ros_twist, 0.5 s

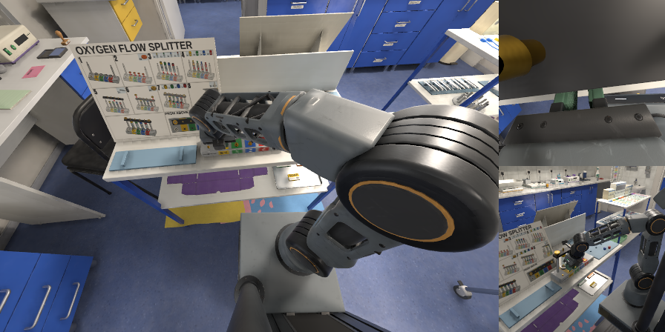R 364 253 67, 34 4 -94, 10 -100 0, 18. Base. Camera 8 166 495, 52 -1 -86, -1 -100 0

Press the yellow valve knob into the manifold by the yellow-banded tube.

twist: {linear: {x: 0.001, y: 0.000, z: -0.021}, angular: {x: 0.00, y: 0.00, z: 0.00}}
gripper: {position: 0.000}
cmd_vel: {linear: {x: 0.000, y: 0.000}, angular: {z: 0.000}}
